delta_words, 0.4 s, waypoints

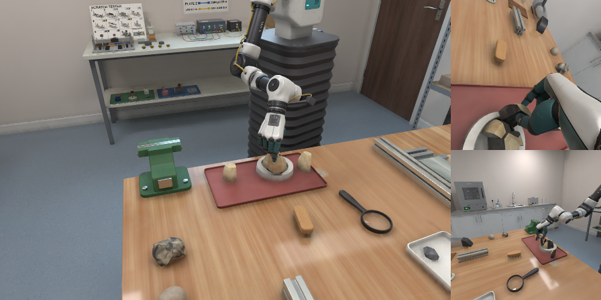R 154 560 842, 0 100 -4, -32 -4 -95, 6, tips 15 31 124, 16 60 125, 7 45 62, -10 43 55, -22 42 50. Base. Camera 660, -1 54 84, 100 2 0

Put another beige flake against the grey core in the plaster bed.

R right 2 down 8 away 13 close 6t502515496i502487495m500500501r500500500l501499501 B500500500
